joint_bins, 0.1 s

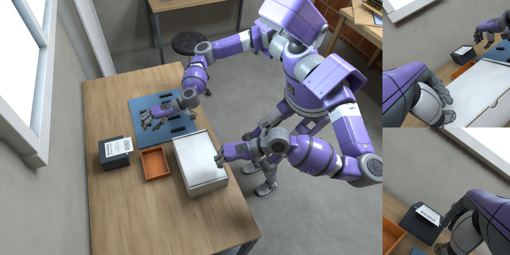R joints 98 28 -82 86 -3 -59 85, 723 -73 100, 62 -1 -78, 78 -2 62, 30, tips 15 24 124, 21 69 125, 4 70 125, -12 69 121. L joints 66 71 -32 124 62 -54 31, 518 223 146, 23 -19 -95, -91 31 -28, 11, tips 16 -33 124, 21 -58 125, 4 -61 125, -13 -60 122. Torso joints 401. Base. Camera 797 611 938, -23 -57 -79, -92 39 -2

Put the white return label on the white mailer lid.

128 129 128 128 129 130 128 50 128 136 126 128 124 127 128 125 128 128 128 128 128 128 128 128 128 128 128 9 128 128 128 128 129 128 128 128 128 128 129 128 128 128 128 128
